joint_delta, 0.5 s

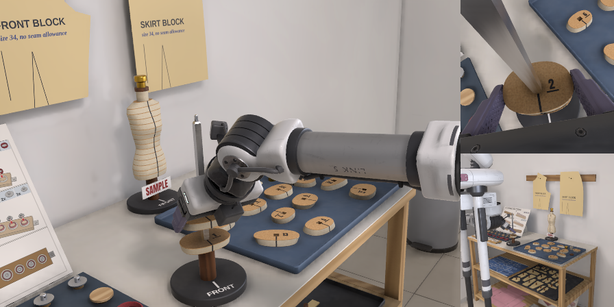R joints -108 85 95 92 69 46 38, 655 452 887, 70 -13 -70, -18 -98 1, 80. Torso joints 631. Base. Camera 69 839 1213, 76 -58 -30, -62 -78 -5

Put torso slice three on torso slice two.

R503487515493513486504523 B500500500
